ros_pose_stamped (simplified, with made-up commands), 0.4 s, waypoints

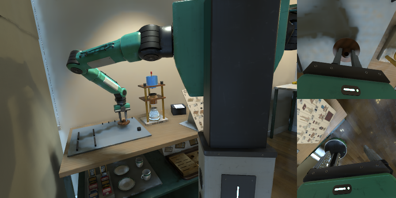R 480 -367 472, 0 0 -100, 0 -100 0, 110. L 453 544 72, 1 0 -100, 51 -86 0, 29. Base. Camera -578 164 461, 96 17 -22, 16 -98 -7
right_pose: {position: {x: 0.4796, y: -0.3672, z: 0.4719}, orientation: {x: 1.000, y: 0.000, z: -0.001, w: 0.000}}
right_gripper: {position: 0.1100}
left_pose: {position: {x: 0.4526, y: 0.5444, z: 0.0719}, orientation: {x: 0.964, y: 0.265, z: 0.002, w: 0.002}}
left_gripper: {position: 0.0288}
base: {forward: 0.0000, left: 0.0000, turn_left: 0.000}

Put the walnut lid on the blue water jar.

right_pose: {position: {x: 0.4796, y: -0.3677, z: 0.4718}, orientation: {x: 1.000, y: 0.000, z: -0.001, w: 0.000}}
left_pose: {position: {x: 0.4844, y: 0.5107, z: 0.2107}, orientation: {x: 0.964, y: 0.265, z: 0.002, w: 0.002}}
left_gripper: {position: 0.0003}
